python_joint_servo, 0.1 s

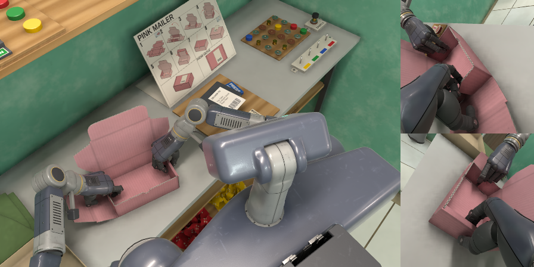R joints 37 59 -79 84 85 -66 -48, 484 -43 34, 4 5 -100, 9 99 5, 6, tips 16 29 125, 23 49 124, 6 50 122, -10 44 55, -22 41 51. L joints 48 62 -78 75 95 -80 -82, 497 175 28, 12 -2 -99, 18 98 0, 26, tips 16 -18 107, 16 -75 108, 6 -43 74, -10 -40 66, -22 -39 60. Torso joints 549. Base. Camera -184 289 1117, 52 -36 -78, -58 -81 -1
right.servo_j([0.648, 1.026, -1.376, 1.463, 1.478, -1.153, -0.836])
right.gripper.move(0.006)
right.move_thumb(0.016, 0.029, 0.125)
right.move_index(0.023, 0.049, 0.124)
right.move_middle(0.006, 0.050, 0.122)
right.move_ring(-0.010, 0.044, 0.055)
right.move_little(-0.022, 0.041, 0.051)
left.servo_j([0.840, 1.086, -1.355, 1.314, 1.660, -1.396, -1.426])
left.gripper.move(0.026)
left.move_thumb(0.016, -0.018, 0.107)
left.move_index(0.016, -0.075, 0.108)
left.move_middle(0.006, -0.043, 0.074)
left.move_ring(-0.010, -0.040, 0.066)
left.move_little(-0.022, -0.039, 0.060)
torso.move(0.549)
base.move(0.000, 0.000, 0.000)

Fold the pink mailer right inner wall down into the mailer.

right.servo_j([0.669, 0.976, -1.391, 1.417, 1.492, -1.147, -0.886])
right.gripper.move(0.000)
right.move_thumb(0.017, 0.047, 0.120)
right.move_index(0.022, 0.046, 0.123)
right.move_middle(0.006, 0.048, 0.122)
right.move_ring(-0.010, 0.042, 0.057)
right.move_little(-0.022, 0.041, 0.052)
left.servo_j([0.827, 1.087, -1.363, 1.293, 1.652, -1.401, -1.426])
left.move_middle(0.006, -0.043, 0.076)
left.move_ring(-0.011, -0.040, 0.066)
left.move_little(-0.021, -0.039, 0.059)
torso.move(0.546)
